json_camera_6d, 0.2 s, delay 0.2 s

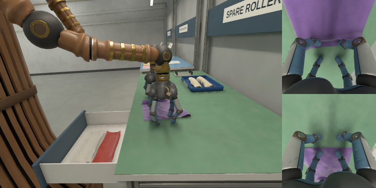R 108 111 683, 7 95 30, -73 -15 66, 74, tips 0 -46 178, 46 0 178, 0 47 178, -48 0 179. L 96 16 944, 7 92 38, -64 34 -69, 74, tips 0 48 179, 48 -1 178, 0 -45 178, -46 0 178. Base. Camera 1186, -7 -94 -34
{"right": {"position": [0.108, 0.111, 0.683], "rotation": [-0.676, 0.265, -0.688, -0.734, -0.151, 0.662], "gripper": 0.074, "thumb": [0.000, -0.046, 0.178], "index": [0.046, 0.000, 0.178], "middle": [0.000, 0.047, 0.178], "ring": [-0.048, 0.000, 0.179]}, "left": {"position": [0.096, 0.016, 0.944], "rotation": [0.769, 0.197, -0.608, -0.635, 0.337, -0.695], "gripper": 0.074, "thumb": [0.000, 0.048, 0.179], "index": [0.048, -0.001, 0.178], "middle": [0.000, -0.045, 0.178], "ring": [-0.046, 0.000, 0.178]}, "base": [0.000, 0.000, 0.000]}

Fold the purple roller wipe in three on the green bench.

{"right": {"position": [0.107, 0.112, 0.686], "rotation": [-0.676, 0.260, -0.689, -0.733, -0.149, 0.663], "gripper": 0.063, "thumb": [0.000, -0.042, 0.177], "index": [0.041, 0.000, 0.177], "middle": [0.000, 0.041, 0.177], "ring": [-0.042, 0.000, 0.177]}, "left": {"position": [0.097, 0.020, 0.943], "rotation": [0.771, 0.202, -0.604, -0.634, 0.341, -0.694], "gripper": 0.064, "thumb": [0.000, 0.044, 0.178], "index": [0.041, 0.000, 0.177], "middle": [0.000, -0.041, 0.177], "ring": [-0.041, 0.000, 0.177]}, "base": [0.000, 0.000, 0.000]}
